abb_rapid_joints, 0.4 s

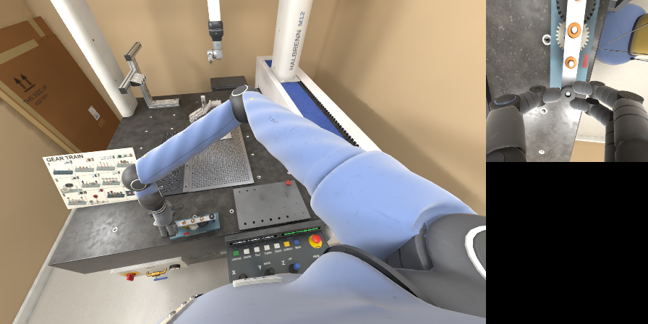R joints 82 -2 -112 102 -70 -13 16, 525 207 66, 0 1 -100, -100 5 0, 15, tips 0 -20 158, 15 18 159, -15 16 159. Torso joints 922. Base. Camera 134 -24 873, 63 -19 -75, -28 -96 0
MoveAbsJ [81.7,-1.8,-111.7,101.8,-70.3,-13.0,15.6], vmax, fine, tool0;
g_MoveTo 14.8;
Set_thumb [0.0,-20.4,158.1];
Set_index [15.2,18.0,159.4];
Set_middle [-15.2,15.8,159.4];
Set_torso [921.7];
Set_base [0.0,0.0,0.0];

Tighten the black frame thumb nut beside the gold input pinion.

MoveAbsJ [77.9,-0.4,-107.3,101.7,-75.3,-16.0,59.9], vmax, fine, tool0;
g_MoveTo 13.7;
Set_thumb [0.0,-19.8,157.4];
Set_index [15.2,17.0,159.4];
Set_middle [-15.2,16.8,159.5];
